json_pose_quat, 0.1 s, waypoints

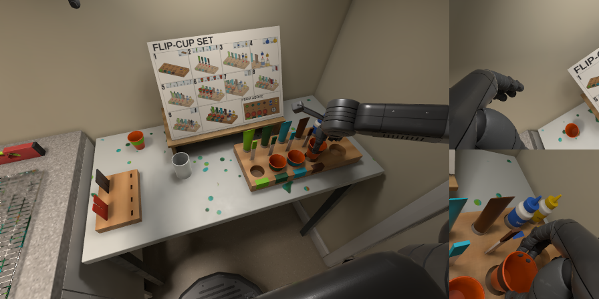R 402 -446 111, 0 0 -100, 63 -78 0, 45, tips 15 14 124, 24 74 125, 7 74 125, -10 42 56, -22 42 50. L 582 91 513, 0 0 -100, -100 0 0, 96, tips 15 12 123, 21 -106 124, 4 -106 125, -13 -107 122, -28 -104 102. Base. Head -17 50. Camera 70 -25 617, 61 -19 -77, -29 -96 0
{"right": {"position": [0.402, -0.446, 0.111], "rotation": [0.002, -0.942, -0.335, 0.001], "gripper": 0.045, "thumb": [0.015, 0.014, 0.124], "index": [0.024, 0.074, 0.125], "middle": [0.007, 0.074, 0.125], "ring": [-0.010, 0.042, 0.056], "little": [-0.022, 0.042, 0.050]}, "left": {"position": [0.582, 0.091, 0.513], "rotation": [0.000, 0.707, -0.707, -0.001], "gripper": 0.096, "thumb": [0.015, 0.012, 0.123], "index": [0.021, -0.106, 0.124], "middle": [0.004, -0.106, 0.125], "ring": [-0.013, -0.107, 0.122], "little": [-0.028, -0.104, 0.102]}, "base": [0.000, 0.000, 0.000], "head": [-0.298, 0.872]}

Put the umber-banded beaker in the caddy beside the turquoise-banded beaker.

{"right": {"position": [0.402, -0.446, 0.110], "rotation": [0.000, -0.941, -0.339, -0.001], "gripper": 0.031, "thumb": [0.016, 0.026, 0.123], "index": [0.024, 0.069, 0.125], "middle": [0.006, 0.069, 0.124], "ring": [-0.009, 0.041, 0.057]}, "left": {"position": [0.582, 0.092, 0.513]}, "base": [0.000, 0.000, -0.001], "head": [-0.297, 0.870]}
